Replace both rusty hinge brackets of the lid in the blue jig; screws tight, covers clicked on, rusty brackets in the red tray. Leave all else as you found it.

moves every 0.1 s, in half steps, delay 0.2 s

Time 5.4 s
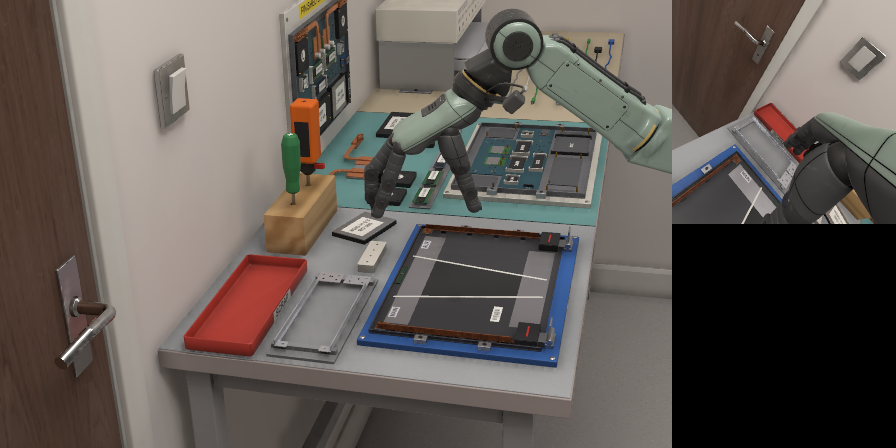C525 R524648586500600500400500501115t519487648i527625649m505626650r484626645e628635590

hold
R500496500
R500484500e500486500
R500470500e500468500
R500458500e500458500
R503450501e497456499
R500450500e496456500
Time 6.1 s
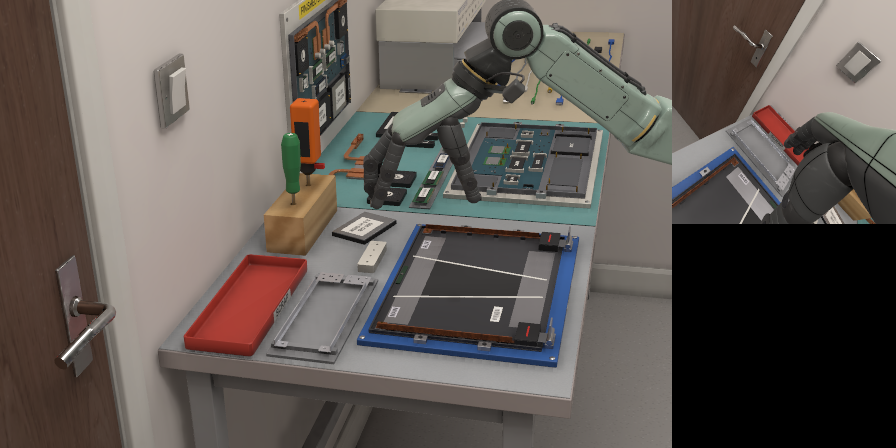C525 R524642586500600500400500501115t519487648i527625649m505626650r484626645e628630590

R500456500e498458501
R500458500e500458500
R500460500e500458500
R500460500e500458500
R500460500e500460500
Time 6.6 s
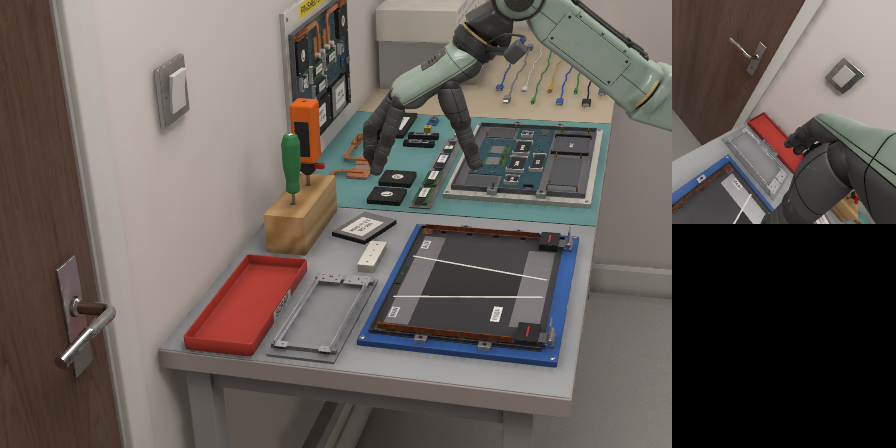C525 R524630586500600500400500501115t519487648i527625649m505626650r484626645e628618590

R500460500e500460500
R500460500e500460500
R500466500e503462501
R500480500e507470500
hold
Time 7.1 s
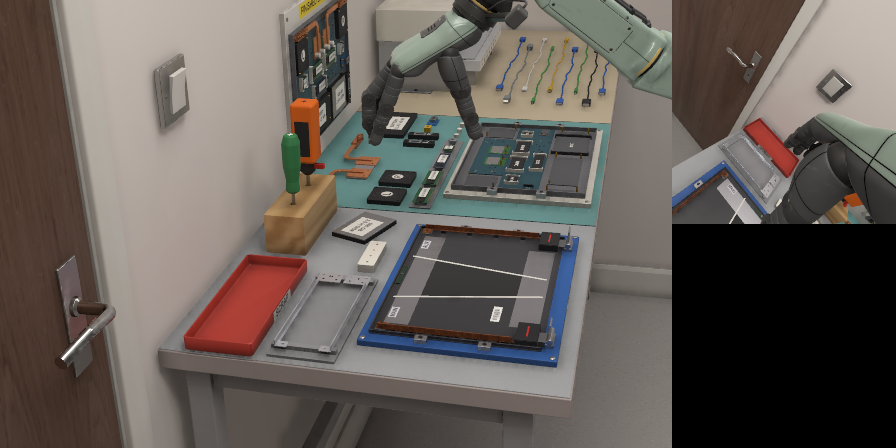C525 R524619586500600500400500501115t519487648i527625649m505626650r484626645e628607590

hold
hold
hold
hold
B502500502
